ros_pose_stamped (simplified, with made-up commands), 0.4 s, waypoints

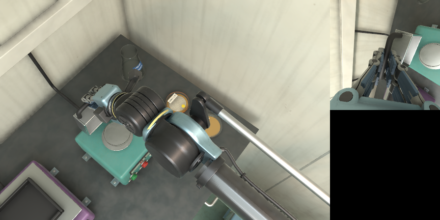R 869 -20 1155, 74 1 -68, -68 1 -74, 13. Camera 480 141 1884, 27 -32 -91, -77 -64 -1
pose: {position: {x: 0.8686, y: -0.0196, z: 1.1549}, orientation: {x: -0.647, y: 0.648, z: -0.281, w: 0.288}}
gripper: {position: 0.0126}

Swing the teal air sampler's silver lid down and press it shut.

pose: {position: {x: 0.7800, y: -0.0187, z: 1.1034}, orientation: {x: -0.643, y: 0.636, z: -0.303, w: 0.301}}
gripper: {position: 0.0072}
